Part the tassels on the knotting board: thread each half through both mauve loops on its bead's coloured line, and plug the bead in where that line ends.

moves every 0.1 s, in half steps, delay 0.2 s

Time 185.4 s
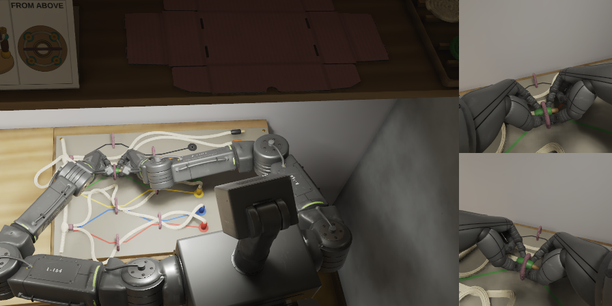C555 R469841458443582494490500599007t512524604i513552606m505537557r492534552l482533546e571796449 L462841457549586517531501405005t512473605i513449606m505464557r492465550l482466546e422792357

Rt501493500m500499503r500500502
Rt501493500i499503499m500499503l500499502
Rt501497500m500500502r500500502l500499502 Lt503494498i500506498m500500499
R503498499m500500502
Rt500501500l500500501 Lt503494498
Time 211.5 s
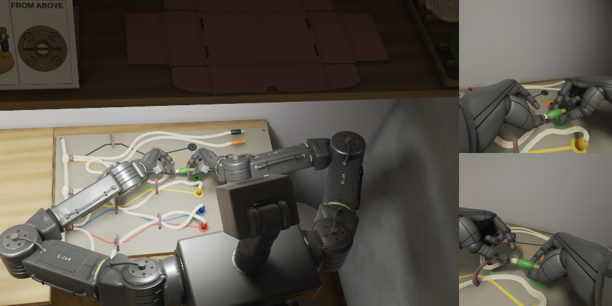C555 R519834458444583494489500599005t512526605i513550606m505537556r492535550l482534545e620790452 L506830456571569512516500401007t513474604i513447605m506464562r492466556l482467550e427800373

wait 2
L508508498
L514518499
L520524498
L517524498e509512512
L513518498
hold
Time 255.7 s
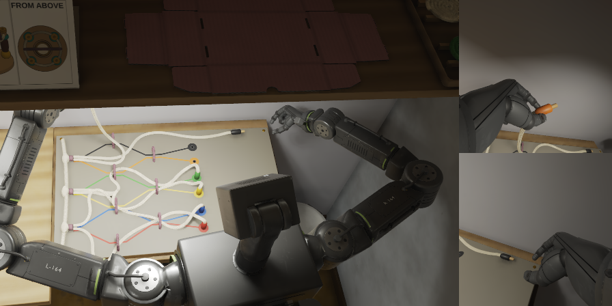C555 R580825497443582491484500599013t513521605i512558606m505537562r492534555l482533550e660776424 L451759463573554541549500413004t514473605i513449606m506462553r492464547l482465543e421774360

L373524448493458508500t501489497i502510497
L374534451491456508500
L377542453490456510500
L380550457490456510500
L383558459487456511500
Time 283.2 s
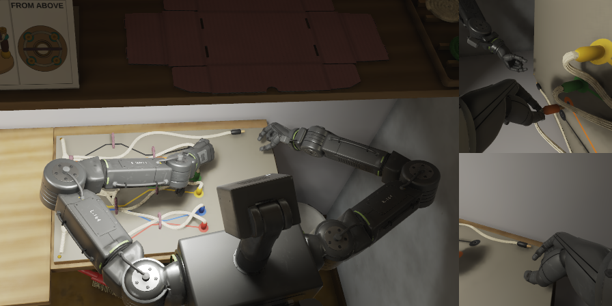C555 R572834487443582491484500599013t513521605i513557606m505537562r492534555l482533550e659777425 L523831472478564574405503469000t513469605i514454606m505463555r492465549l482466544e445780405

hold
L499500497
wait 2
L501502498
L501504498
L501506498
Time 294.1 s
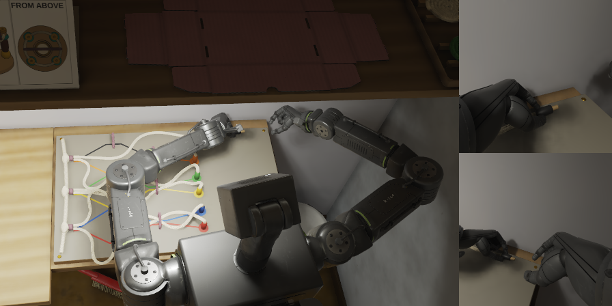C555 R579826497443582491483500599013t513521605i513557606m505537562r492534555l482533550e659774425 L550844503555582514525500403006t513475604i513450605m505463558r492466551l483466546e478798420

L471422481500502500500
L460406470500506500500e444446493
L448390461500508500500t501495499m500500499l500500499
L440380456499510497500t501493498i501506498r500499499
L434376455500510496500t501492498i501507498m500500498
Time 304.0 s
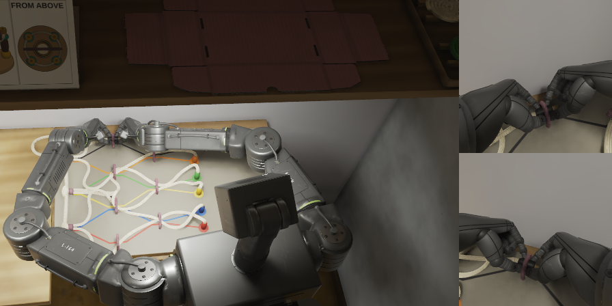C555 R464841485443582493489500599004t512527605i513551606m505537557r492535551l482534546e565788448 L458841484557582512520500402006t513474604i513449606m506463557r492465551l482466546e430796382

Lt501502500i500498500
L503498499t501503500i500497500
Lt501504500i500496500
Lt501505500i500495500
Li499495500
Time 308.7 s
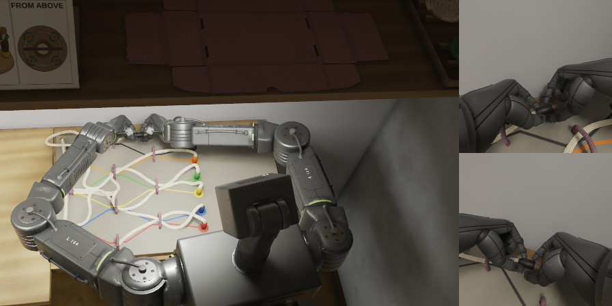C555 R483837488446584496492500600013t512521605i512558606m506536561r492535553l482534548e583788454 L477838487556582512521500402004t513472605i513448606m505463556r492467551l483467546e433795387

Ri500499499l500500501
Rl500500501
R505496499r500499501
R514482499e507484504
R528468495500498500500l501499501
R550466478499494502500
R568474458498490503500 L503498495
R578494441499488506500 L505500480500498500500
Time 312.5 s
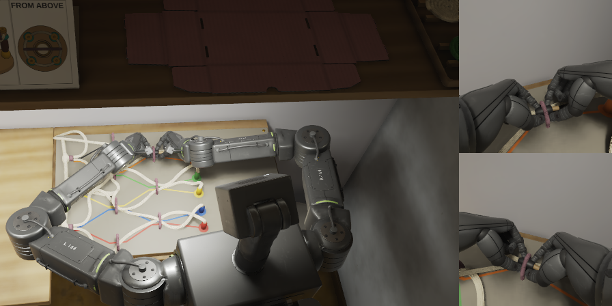C555 R495841476443582493488500599006t512524604i513550605m506536557r492534551l482534546e598791455 L489841475553584513524500403004t512473605i513448606m505464557r492465550l482466545e431797382

Lt503495499i501504499
Lt501498500i500501500
Lt500501500i500499500
Lt500501500
Lt500502500i499498500
Rt501502500 Lt501503500i500497500
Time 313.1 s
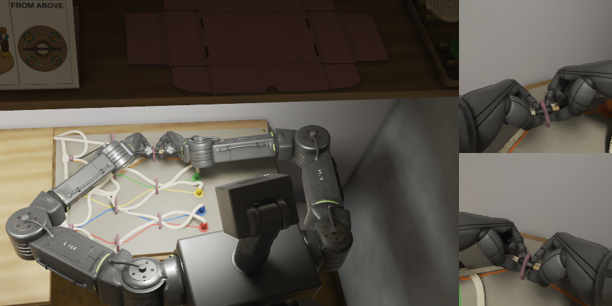C555 R495841476443582493488500599006t512524604i513550605m506536557r492534551l482534546e598791455 L489841475553584513524500403006t511474605i513447606m505463557r492465550l482466545e431797382

Lt501506500i500495500m500500501r500500501l500500501
Lt502506500m500500502r500500502l500501502
Lt502506500m500501503r500500503l500501503
Lt503506500i499500500l500501503
Lm500500502
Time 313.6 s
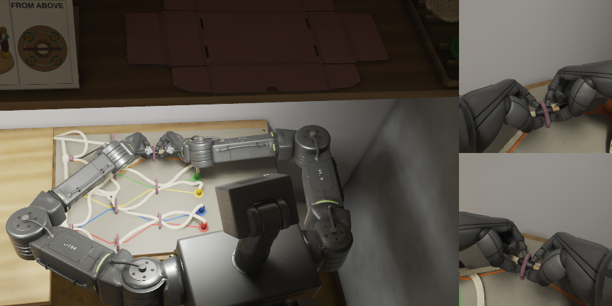C555 R495841476443582493488500599006t512524604i513550605m506536557r492534551l482534546e598791455 L489841475553584513524500403010t511476604i513443606m505464559r492466552l482467547e431797382

Li500501500r500500502
R505498499 L502496497t504505501m500499501l500500501
R521498503499496497500 L496482495500502500500m500499501
R543496509500492496500 L492466498501504498500t504503501r500501501
R561490519500490496500e553474500 L503448506502510492500m500500501
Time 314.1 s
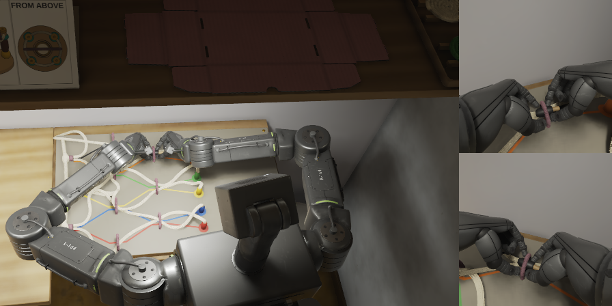C555 R496841476443582493488500599006t512524604i513550605m506536557r492534551l482534546e598791455 L489840474553584513524500403016t513481604i513443606m506464561r492466555l482467550e430797382

R568484523500488496500 L522442517503514483500t499498500i500504499
R565474531 L548452532505512475500t498494500i500504500
R561468535 L566468542505508471500i500503500
R553464540 L568484541504502472500t499495500e532516546
R546466536 L557492533504500477500t500497499i500504499
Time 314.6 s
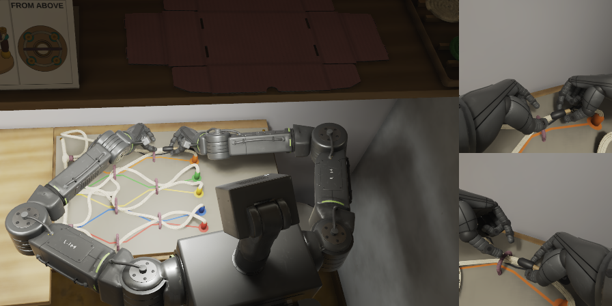C555 R508838481446584490482500598006t512524604i513549605m506536557r492534551l482534546e610785455 L494831479563577511517500401011t513478605i513446606m506464562r492467556l482467550e432794386

R532476525 L536494521t500495498i501506498m500500498r500500498l500499498
Rt500504499 L518496508502500492500t500499500i500499500m499500500r499500500l501500500
Ll500500501
R501496498 Lm500500501r500500501l500500501
hold
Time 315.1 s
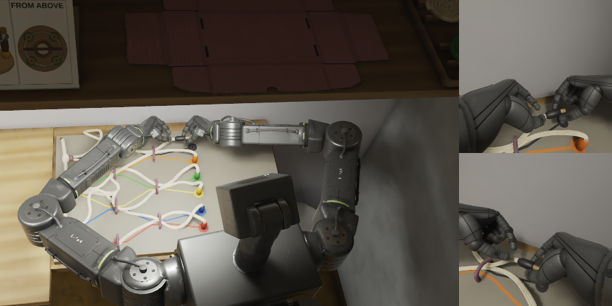C555 R514834486446584490481500598006t512524604i513550605m506536557r492534551l482534546e615782454 L502830483571569512516500401006t513475604i513448605m505464562r491467555l482467550e435796390

R501498498
hold
hold
R499500497
L499500497
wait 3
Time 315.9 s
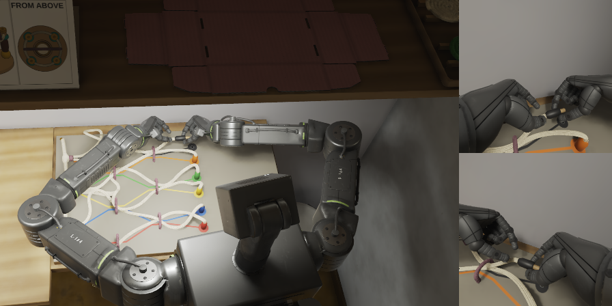C555 R514834486446584490481500598006t512524604i513550605m506536557r492534551l482534546e615782454 L501830483571569512517500401007t513475604i513447605m505463562r492467555l482467550e435796390

L508506498
L513514498
L518520497
L517522498
L513516498
hold
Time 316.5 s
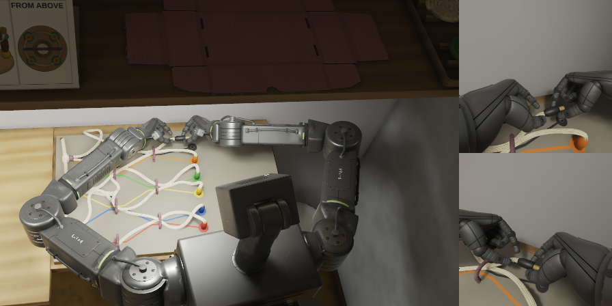C555 R514834486446584490481500598006t512524604i513550605m506536557r492534551l482534546e615782454 L503833483571569512517500401007t513475604i513447605m505463562r492467555l482467550e436798391

hold
L502498497t500497500i500503500
Lt500495500i500505500
hold
Lt500496500i501505500
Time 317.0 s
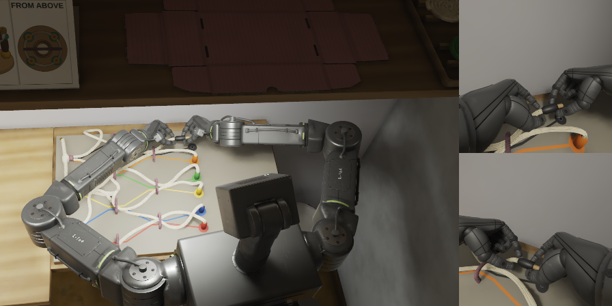C555 R514834486446584490481500598006t512524604i513550605m506536557r492534551l482534546e615782454 L504834483571569512517500401002t513472604i513450605m505464562r492467555l482467550e437799391

Lt500496500i501505500
Lt500496500i501505500
Lt500495500i501506499
Lt500493499i501507498
Lt500492499i501507498
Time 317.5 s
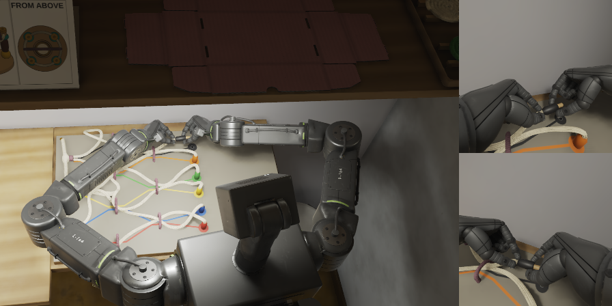C555 R514834486446584490481500598006t511524604i513550605m506536557r492534551l482534546e615782454 L504834483571569512517500401000t513470605i514453606m505464562r492467555l482467550e437799391

Lt500494499i500505499
Lt500490497i501510497m500500498r500499499l500500499
Lt501490496i502511496m500500497r500500497l501500498
Lt501489496i502511496
Lm500500497l501500498
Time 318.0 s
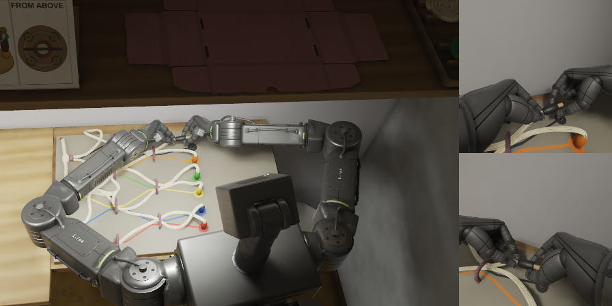C555 R514833486446584490481500598006t511524604i513550605m506536557r492534551l482534546e615782454 L504834483571569512517500401000t513469606i514454606m505463560r492466554l482467549e437799391

Lt500489497r500500498l500500498
Lm500500497r500500498l500500498
hold
Lr500499499l500499499
hold
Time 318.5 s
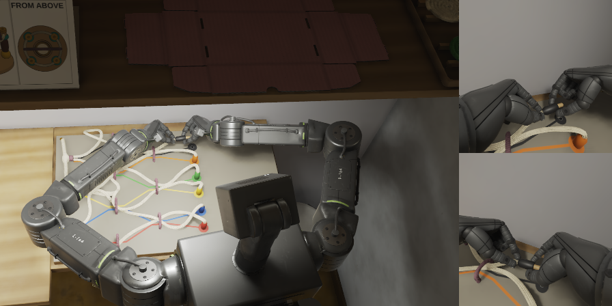C555 R514833486446584490481500598006t512524604i513550605m506536557r492534551l482534546e615782454 L504834483571569512517500401000t512468606i514453606m505463556r492466551l482466545e437799391

Lt500491497i501509497
Lt500499499i500502499m500500502r500500502l500500501
Lt500507499i499493499m500500505r500500504l500500503
Lt500510499i499490499m500500505
Lt500510499i499489499m500500504r500501502
Lt500506500i499494500r500500502l500500501
Lt500502500i500498500
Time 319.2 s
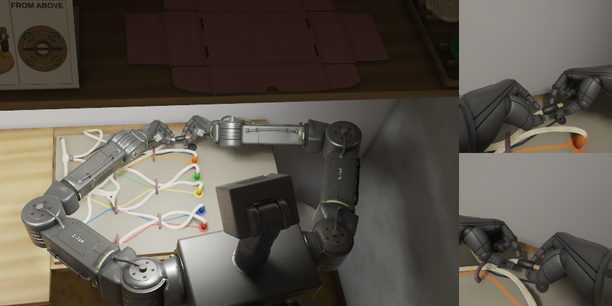C555 R514834486446584490481500598006t512524604i513550605m506536557r492534551l482534546e615782454 L504834483571569512517500401012t512478604i513443605m505464562r492466554l482466548e437799391

Ll500501502
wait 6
L501502498t500498500i500502500
L503506499499502502500t501495499i501504499m500500499r500500499l500500499
Lt500498500i500501500m499500500r499500500
Lt500496500i500504500
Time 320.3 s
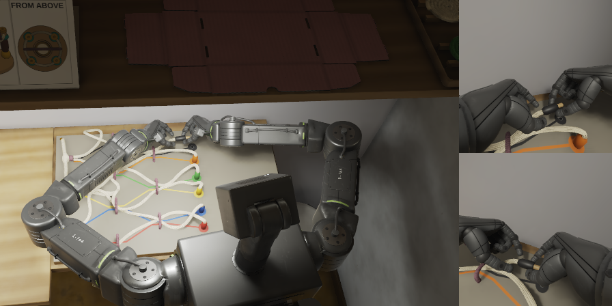C555 R514833486446584490481500598006t512524604i513550605m506536557r492534551l482534546e615782454 L504834483571569512516500401010t513477604i513444605m506464562r492466556l482467550e437799391

Li500502501m500500501l501500500
Lt500496500i500504500
Lt500496500i500505500
Lt500496500i500505500
L501500498t500496500i501505500
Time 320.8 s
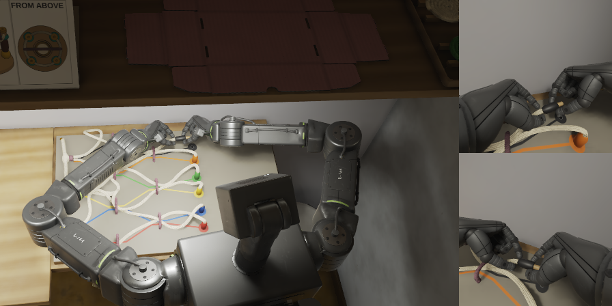C555 R514833486446584490481500598006t512524604i513550605m506536557r492534551l482534546e615782454 L504835484571570511516500401003t513472604i513449605m505464563r491466556l482467550e437799392

Lt500496500i501505500
Lt500496500i501506500
Lt500494500i501507499
L502498497t500493499i501508498
Lt500492499i500504499
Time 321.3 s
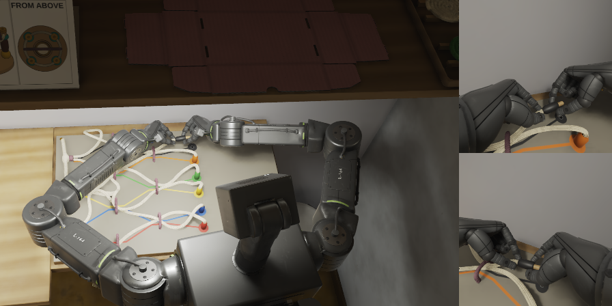C555 R514834486446584490481500598006t512524604i513550605m506536557r492534551l482534546e615782454 L504835484571570511516500401000t513470606i514453606m505464563r491466556l482467550e437799392

Lt500491497i501510497m500500499r500500499
Lt501489496i502512496m500500497r500500497l500500498
hold
Lm500500497l500500498
Lm500500497r500500498l500500498
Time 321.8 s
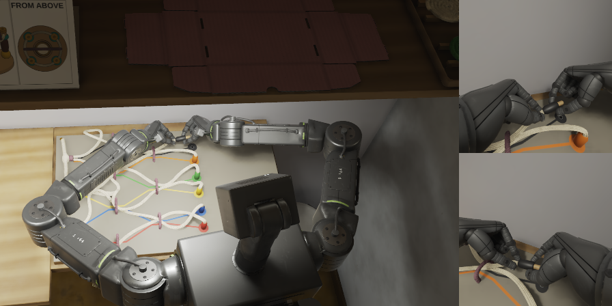C555 R514833486446584490481500598006t511524604i513550605m506536557r492534551l482534546e615782454 L504835483571570511516500401000t512469606i514454606m505464560r491466553l482467548e437799392

Lr500500498
Lm500500498r500500498l501499498
Lt500490498i501510497r500499498l500499499
Rt501501500i500498500 Lt500489497i501511496
Rt500499500i500499500 Lt501488497i502512496
Ri500501500 Lt501488496i502513496m500499499r500499499l501500499
Rt500498500i500502500 Lt501488496m500499498
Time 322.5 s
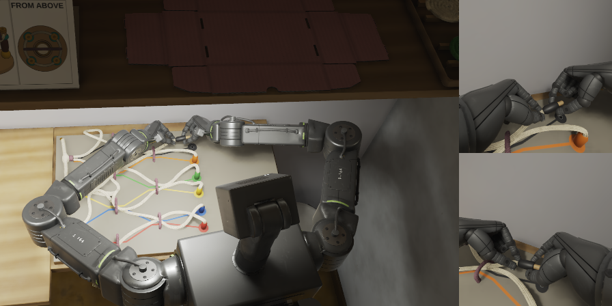C555 R514833486446584490481500598006t512524604i513550605m506536557r492534551l482534546e615782454 L504835483571570511516500401000t512469606i513453606m505464557r491465550l482466546e437799392

Rt500498500i500503500 Lt501487496i502514495r500499499
Lr500500499
Ri500503500m500500501r500500501l500500501 Lm500500499l500499499
Rt501500500i500504500m500500502r500500502 Lt501485495m500500499r500500498
Rm500499503r500500503l500500501 Li502513495
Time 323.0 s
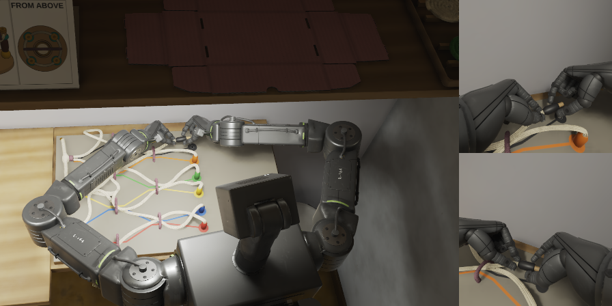C555 R514834486446584490481500598011t511521604i513553605m506536557r492534551l482534546e615782454 L504835483571570511516500401000t513470606i514455606m505463555r492465549l482466544e437799392

Rr500500502l500500501 Lt501484495m500500499r500499499l500500499
R507490500m500500502r500500502l500500501 Li502514495r500499499
R520476502i499501500l500500501
R545468505m500501501r500499502l500499503e540474491
R576472509501502503500m499501501e567476479 Lt502483494
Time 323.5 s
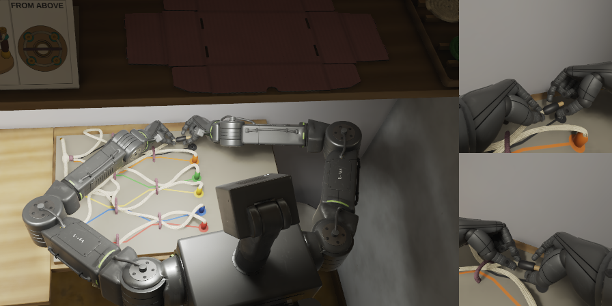C555 R515832486446584490482500598012t512521604i513556605m506536561r492534554l482534548e616781454 L504835483571570511516500401000t512470606i513454606m505463553r492464547l482465543e437799392

R601480512m499501501 L504498498505504507500i503515494
R615488513500502504500m500500501 L510494499511510518500i503516494
R620496516498502503500m500500501 L514492499518516529500m500500499
R621502518 L517492498521520532500t500483494
R620508520499502502500e583494448 L517492498523522536500t501482494i502517493
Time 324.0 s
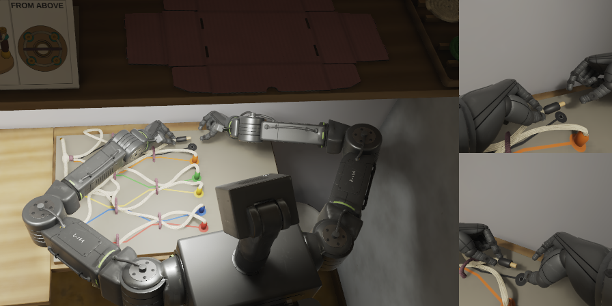C555 R531828489445583490483500598013t512521604i512557605m505536562r492533556l482533550e633778448 L505835483567573511513503401000t513469606i515454606m505463553r492464547l482465543e437798392

R619512522e575494449 L517492498523522536500
R617516521e566494448 L517490498522524538500i502518493
R616518523e559496449 L515492497522522538500t499482493e507484516
R607518522 L515492497522522538500e510482519
R590514519 L515492497523522536500t501481493
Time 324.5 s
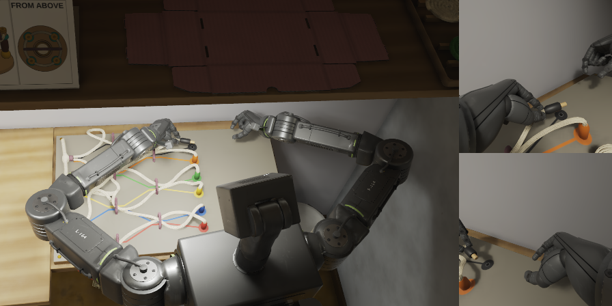C555 R557831494444582490483500599013t512521604i512557605m505536562r492533556l482533550e649777437 L508834484547587515492521403000t513470606i514455606m505463552r492464547l482465543e439795395

R564508513 L515492497521524535500t502480493i503518493
R537504507 L515494497521524535500
L515494497523522536500
L515494497523522536500i502519492
L516492496522522538500t501479492i502519492
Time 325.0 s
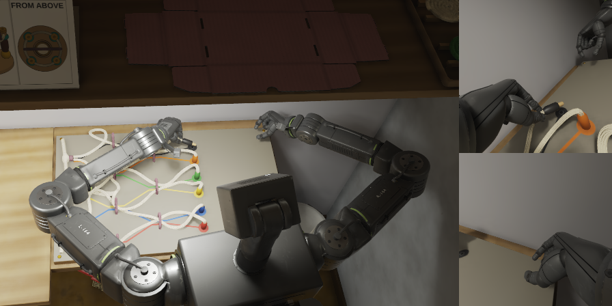C555 R570833497443582490484500599013t512521604i512557605m505536562r492533556l482533550e654777431 L510833484528593522472530409000t513470606i515455606m505463552r492464547l482465543e440792398

L516494496522522538500
L516494496522522538500
L516494496523522536500
L516494496521524535500t501479492
L516496496521524535500
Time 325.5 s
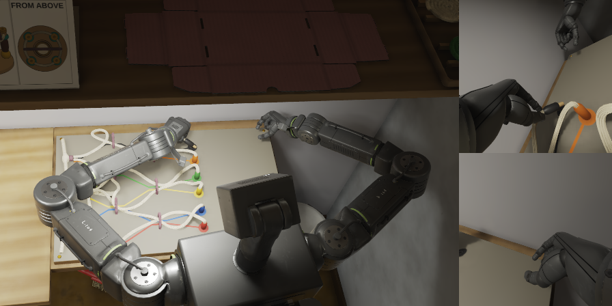C555 R570833497444582490484500599013t512521604i512557605m505536562r492533556l482533550e654777431 L513832484507594534450533420000t513470606i515455606m505463552r492464547l482465543e442790401

L514494496523522536500
L514496496522522538500
L515496495522522538500
L515496495522522538500e511482513
L515496495523522536500e513482514
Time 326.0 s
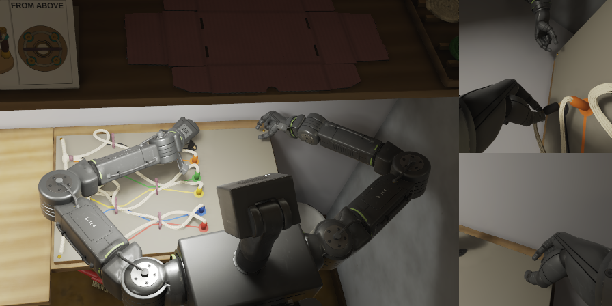C555 R570833497444582490484500599013t512521604i512557605m505536562r492533556l482533550e654777431 L515831484490587548430529434000t513470606i515455606m505463552r492464547l482465543e444787404

L514496496523522536500
L514496496521524535500
L514498496520524537500
L512498495523522536500
L512498495523522536500
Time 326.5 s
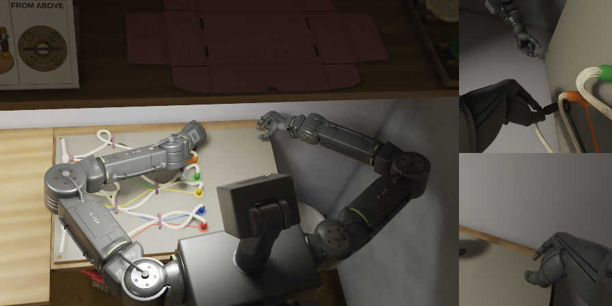C555 R570833497444582490484500599013t512521604i512557605m505536562r492533556l482533550e654777431 L518830485478574563415517450000t513470606i515455606m505463552r492464547l482465543e447784406

L512498495523522536500
L512498495522522538500
L511496497517518531500
L506498497511512520500
hold
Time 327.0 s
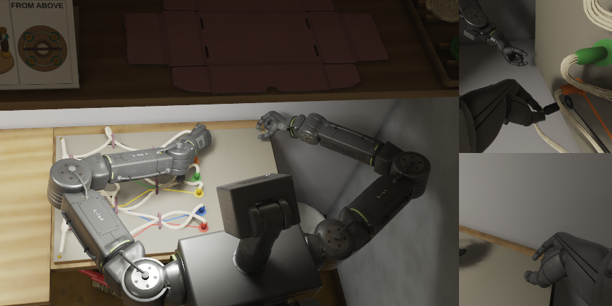C555 R570833497444582490484500599013t512521604i512557605m505536562r492533556l482533550e654777431 L521829485472557577406500466000t513470606i515455606m505463552r492464547l482465543e449782408

hold
hold
hold
hold
R498498496
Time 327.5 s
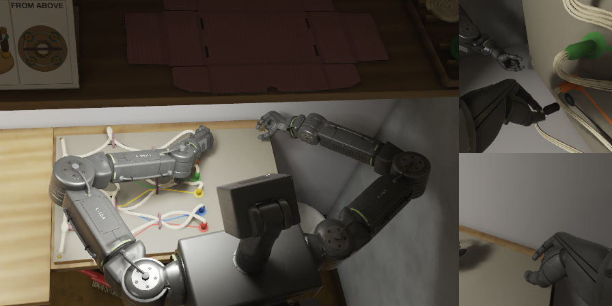C555 R570833497444582490484500599013t512521604i512557605m505536562r492533556l482533550e654777431 L521829485471552580405495469000t513470606i515455606m505463552r492464547l482465543e449781409

R496496495 L497498498
hold
hold
hold
hold
L500508496495500497500
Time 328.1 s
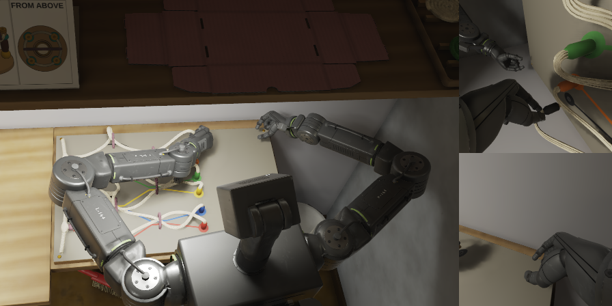C555 R570833497444582490484500599013t512521604i512557605m505536562r492533556l482533550e654777431 L521829485471552580405495469000t513470606i515455606m505463552r492464547l482465543e449781409

L501514494490500497500
L501514494490500497500
hold
L499502497
hold
hold
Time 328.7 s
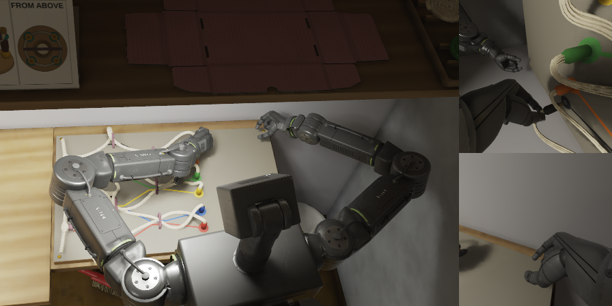C555 R570833497444582490484500599013t512521604i512557605m505536562r492533556l482533550e654777431 L521831484472556578405495470000t513470606i515455606m505463552r492464547l482465543e450781409

hold
hold
hold
L499502497
L499504497
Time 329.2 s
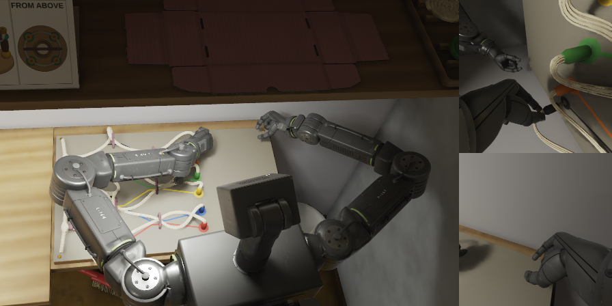C555 R570833497444582490484500599013t512521604i512557605m505536562r492533556l482533550e654777431 L521831484472557578405495470000t513470606i515455606m505463552r492464547l482465543e450781409

L499508497
L499510497
L499514497
L499518497
L499520497
